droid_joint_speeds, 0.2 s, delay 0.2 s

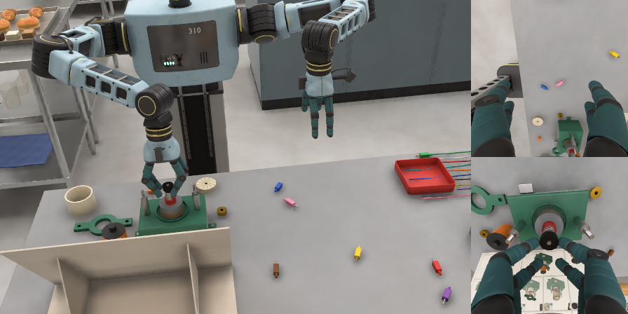R joints 105 21 -109 86 -85 73 157, 538 -60 160, 18 -1 -98, 5 100 0, 26, tips 19 -22 131, 19 20 131, -19 17 130, -19 -18 130. L joints 135 75 -124 115 -76 93 38, 409 331 236, 0 0 -100, 100 0 0, 112, tips 19 66 131, 19 -66 131, -19 -66 131, -19 66 131. Torso joints 688. Base. Camera 1477 75 885, -82 3 -57, 8 99 -6

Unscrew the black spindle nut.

[-0.03, 0.02, 0.04, -0.01, 0.01, -0.03, -0.46, 0.96, 0.000, 0.051, -0.015, 0.000, -0.091, -0.031, 0.000, -0.056, -0.030, 0.000, 0.060, -0.030, 0.00, 0.00, 0.00, 0.00, 0.00, 0.00, 0.00, 0.00, 0.000, 0.000, 0.000, 0.000, 0.000, 0.000, 0.000, 0.000, 0.000, 0.000, 0.000, 0.000, 0.000, 0.000, 0.000, 0.00]
